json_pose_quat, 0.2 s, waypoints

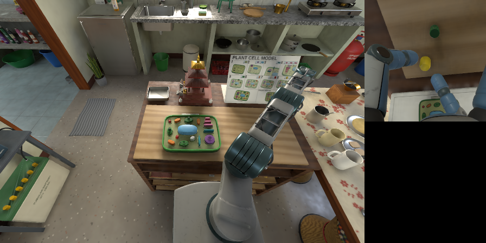R 630 -448 44, 5 -8 -100, 84 54 0, 35, tips 0 -28 157, 124 0 138, 0 26 157, -124 0 138. Base. Camera 14 162 741, 60 0 -80, 0 -100 0
{"arm": {"position": [0.630, -0.448, 0.044], "rotation": [0.040, 0.481, 0.876, -0.022], "gripper": 0.035, "thumb": [0.000, -0.028, 0.157], "index": [0.124, 0.000, 0.138], "middle": [0.000, 0.026, 0.157], "ring": [-0.124, 0.000, 0.138]}, "base": [0.000, 0.000, 0.000]}

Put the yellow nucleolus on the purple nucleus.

{"arm": {"position": [0.630, -0.448, 0.035], "rotation": [0.041, 0.481, 0.876, -0.022], "gripper": 0.027, "thumb": [0.000, -0.024, 0.157], "middle": [0.000, 0.021, 0.157], "ring": [-0.123, 0.000, 0.138]}}
